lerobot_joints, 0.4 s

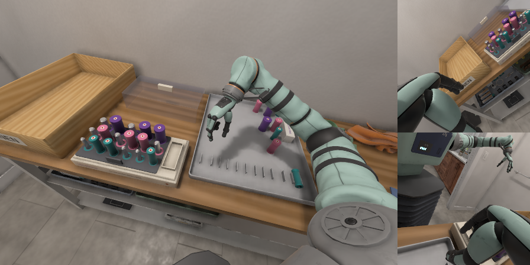R joints 47 66 -16 100 -100 122 94, 412 -257 956, -33 10 -94, -5 99 12, 22, tips 13 15 105, 12 63 106, 5 36 62. L joints -24 102 57 99 142 -87 10, 438 431 1094, 0 0 -100, -87 50 0, 81, tips 13 10 103, 18 -89 104, 3 -90 105. Torso joints 182. Base. Head -27 37. Camera 176 -39 1299, 58 -36 -73, -44 -89 9
{"right_j1.pos": 46.6, "right_j2.pos": 65.9, "right_j3.pos": -15.6, "right_j4.pos": 100.3, "right_j5.pos": -99.6, "right_j6.pos": 122.4, "right_j7.pos": 94.4, "right_grip.pos": 27, "right_thumb_x.pos": 13.1, "right_thumb_y.pos": 15.2, "right_thumb_z.pos": 104.6, "right_index_x.pos": 12.5, "right_index_y.pos": 63.1, "right_index_z.pos": 105.7, "right_middle_x.pos": 4.8, "right_middle_y.pos": 36.4, "right_middle_z.pos": 62.2, "left_j1.pos": -23.6, "left_j2.pos": 101.9, "left_j3.pos": 57.2, "left_j4.pos": 99.0, "left_j5.pos": 141.5, "left_j6.pos": -87.0, "left_j7.pos": 10.5, "left_grip.pos": 100, "left_thumb_x.pos": 12.7, "left_thumb_y.pos": 10.4, "left_thumb_z.pos": 103.3, "left_index_x.pos": 17.8, "left_index_y.pos": -89.0, "left_index_z.pos": 104.3, "left_middle_x.pos": 3.4, "left_middle_y.pos": -89.5, "left_middle_z.pos": 105.2, "t1.pos": 182.5, "forward.pos": 0.0, "left.pos": 0.0, "turn_left.pos": 0.0, "pan.pos": -27.0, "tilt.pos": 36.8}

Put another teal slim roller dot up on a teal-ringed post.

{"right_j1.pos": 23.4, "right_j2.pos": 77.0, "right_j3.pos": 1.3, "right_j4.pos": 100.0, "right_j5.pos": -92.5, "right_j6.pos": 124.7, "right_j7.pos": 93.6, "right_grip.pos": 27, "right_thumb_x.pos": 13.3, "right_thumb_y.pos": 14.6, "right_thumb_z.pos": 104.6, "right_index_x.pos": 12.4, "right_index_y.pos": 62.7, "right_index_z.pos": 105.7, "right_middle_x.pos": 5.2, "right_middle_y.pos": 36.8, "right_middle_z.pos": 61.7, "left_j1.pos": -23.6, "left_j2.pos": 102.0, "left_j3.pos": 57.1, "left_j4.pos": 99.0, "left_j5.pos": 141.5, "left_j6.pos": -86.9, "left_j7.pos": 10.4, "left_grip.pos": 100, "left_thumb_x.pos": 12.7, "left_thumb_y.pos": 10.3, "left_thumb_z.pos": 103.3, "left_index_x.pos": 17.8, "left_index_y.pos": -89.0, "left_index_z.pos": 104.3, "left_middle_x.pos": 3.4, "left_middle_y.pos": -89.5, "left_middle_z.pos": 105.3, "t1.pos": 182.6, "forward.pos": 0.0, "left.pos": -0.2, "turn_left.pos": 0.0, "pan.pos": -27.0, "tilt.pos": 36.8}
